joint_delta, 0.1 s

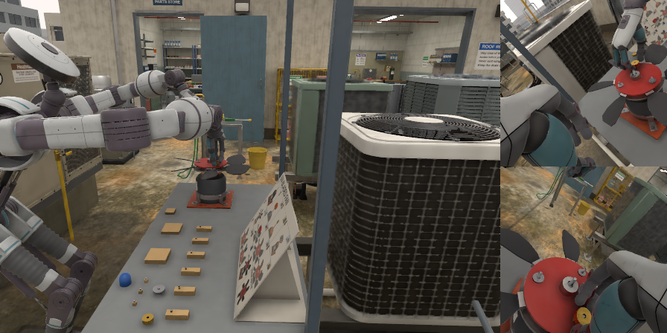R joints 130 29 -97 95 101 -50 -7, 750 88 214, 1 -1 -100, 33 94 0, 28, tips 22 33 153, 34 82 154, 9 82 154. L joints 147 84 -98 115 96 -68 6, 637 413 330, 1 0 -100, -89 46 0, 27, tips 21 -35 153, 34 -81 155, 9 -82 155. Torso joints 377. Base. Camera 752 -1294 637, 10 94 -31, 99 -10 2

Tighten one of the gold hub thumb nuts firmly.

R401473636420573357232499t500499500i500500500m500500500 L499501502499501499499499t500500500i500500500m500500500 T499 B500500500
